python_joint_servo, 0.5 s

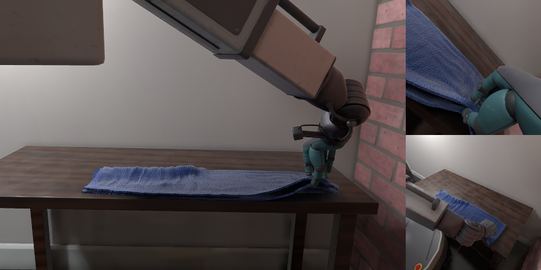R joints 18 62 123 48 -51 -99, 637 -70 42, 12 -2 -99, 62 78 6, 0, tips 18 42 121, 22 59 122, 4 55 122, -13 60 120, -27 75 108. Torso joints 499. Camera -34 -447 310, 64 74 -23, 76 -65 3
arm.servo_j([0.311, 1.080, 0.123, 0.836, -0.890, -1.727])
arm.gripper.move(0.000)
arm.move_thumb(0.018, 0.042, 0.121)
arm.move_index(0.022, 0.059, 0.122)
arm.move_middle(0.004, 0.055, 0.122)
arm.move_ring(-0.013, 0.060, 0.120)
arm.move_little(-0.027, 0.075, 0.108)
torso.move(0.499)

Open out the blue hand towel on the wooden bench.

arm.servo_j([0.298, 1.117, 0.114, 0.814, -0.907, -1.682])
arm.move_thumb(0.019, 0.049, 0.118)
arm.move_index(0.021, 0.048, 0.119)
arm.move_middle(0.004, 0.052, 0.121)
